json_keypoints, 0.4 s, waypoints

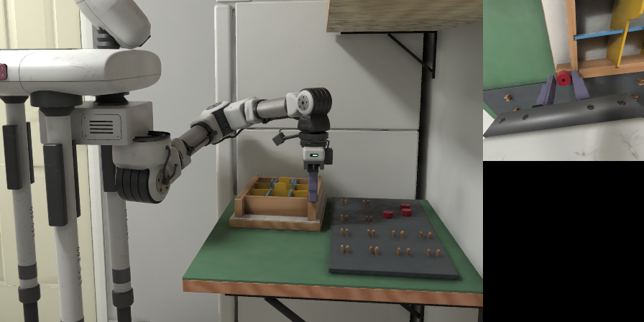R 632 87 967, 0 0 -100, -5 100 0, 32. Base. Camera 654 -1289 1303, -14 97 -18, 99 14 -1
{"arm": {"points": [631.8, 86.9, 1087.0, 632.8, 61.3, 967.0, 630.4, 112.8, 967.1]}, "base": [0.0, 0.0, 0.000]}

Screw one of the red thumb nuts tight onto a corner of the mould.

{"arm": {"points": [632.1, 86.9, 1086.9, 652.8, 72.2, 966.8, 610.7, 101.9, 966.9]}}
